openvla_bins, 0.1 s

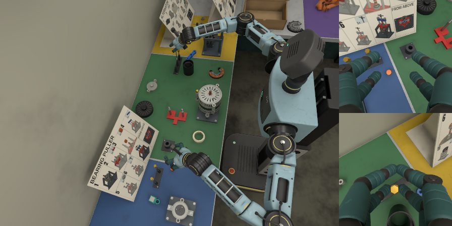R 32 -429 1380, -34 0 94, 71 -66 26, 0, tips 19 -4 131, 19 8 131, -19 11 132, -19 -15 131. L 17 193 992, -44 1 90, 60 -74 31, 47, tips 19 32 131, 19 -32 131, -19 -32 131, -19 32 131. Base. Camera 1198, -12 -46 -88

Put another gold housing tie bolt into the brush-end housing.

132 133 114 128 123 117 0 128 128 128 128 129 128 128 128 128 128 128 128 128 128 128 128 128 128 108 128 128 128 128 128 128 128 128 128 128 128 128 128 128 128
